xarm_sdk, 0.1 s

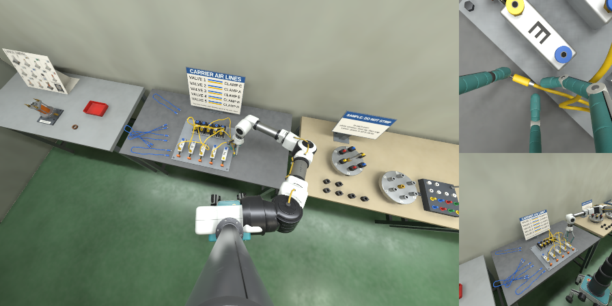R 482 -55 36, -8 17 -98, 100 0 -8, 39, tips 0 -47 200, 13 7 199, -14 8 199. Base. Head -2 69. Camera 33 -10 1137, 36 -1 -93, -4 -100 0
arm.set_servo_cartesian([481.7, -55.4, 36.2, -175.4, -9.7, 89.0])
arm.set_gripper_position(188)
arm.move_thumb(0.0, -46.8, 199.7)
arm.move_index(12.9, 7.3, 199.0)
arm.move_middle(-13.6, 7.7, 199.1)
base.move(0.0, 0.0, 0.0)
head.move(-2.1, 68.8)

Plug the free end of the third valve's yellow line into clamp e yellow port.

arm.set_servo_cartesian([483.0, -55.4, 27.5, -175.6, -8.2, 87.9])
arm.set_gripper_position(191)
arm.move_thumb(0.0, -46.4, 199.4)
arm.move_index(13.0, 7.7, 199.1)
arm.move_middle(-13.5, 7.5, 199.2)
base.move(0.0, -0.1, 0.0)
